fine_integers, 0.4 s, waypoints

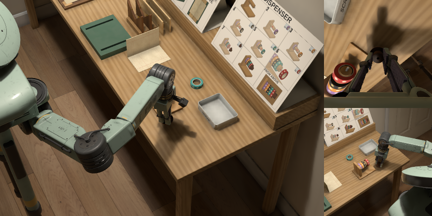R 654 -161 55, 12 8 -99, -82 -56 -14, 25. Base. Camera -11 -1215 1571, 34 55 -76, 85 -53 -1
65433,-16128,5489,-26659,14045,-1049,2480,0,0,0

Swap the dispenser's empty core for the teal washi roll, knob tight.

64970,-16275,3752,-26824,16159,-78,1543,-15,3,-5
